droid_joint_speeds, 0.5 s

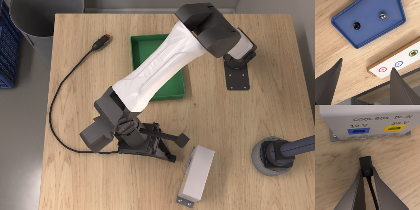R joints 35 36 84 69 61 47, 286 -8 45, -40 31 -86, 30 93 19, 17. L joints 5 -9 116 53 89 -40, 344 299 109, 33 -5 -94, 68 70 21, 75. Camera 355 144 848, -6 -34 -94, -100 4 5

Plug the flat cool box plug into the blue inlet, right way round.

[-0.01, 0.17, -0.11, 0.33, -0.13, 0.38, 0.91, 0.00, 0.00, 0.00, 0.00, 0.00, 0.00, 0.00]
